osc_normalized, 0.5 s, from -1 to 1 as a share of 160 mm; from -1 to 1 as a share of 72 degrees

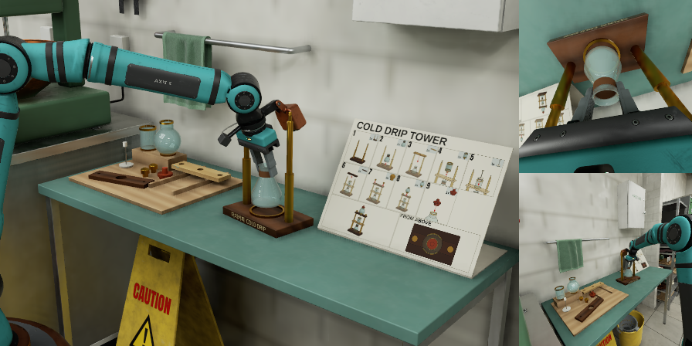R 753 -322 921, 34 2 -94, -6 100 0, 39. Camera -262 -1679 1466, 56 77 -31, 81 -59 0

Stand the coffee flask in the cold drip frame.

[0.006, 0.004, -0.061, 0.000, 0.000, 0.000, 0.99]
